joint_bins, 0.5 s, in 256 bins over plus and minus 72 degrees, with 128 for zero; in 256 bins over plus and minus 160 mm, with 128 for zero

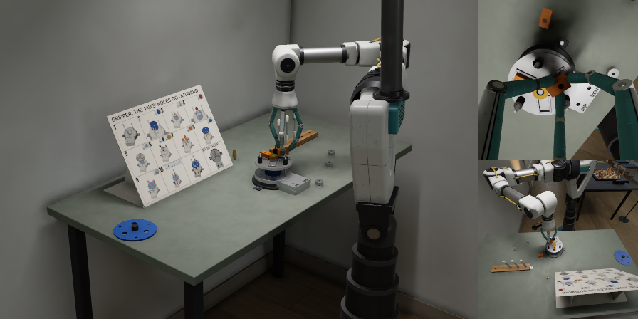R joints 78 91 -75 116 -90 89 48, 376 -413 113, 0 0 -100, -92 40 0, 21, tips 0 -13 200, 18 10 200, -13 11 201. Torso joints 305. Base. Camera -204 1749 1043, 29 -87 -40, -95 -32 1

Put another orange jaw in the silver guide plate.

126 128 127 128 127 125 128 8 128 128 128 128 128 128 128 128 128 128 128 128 128
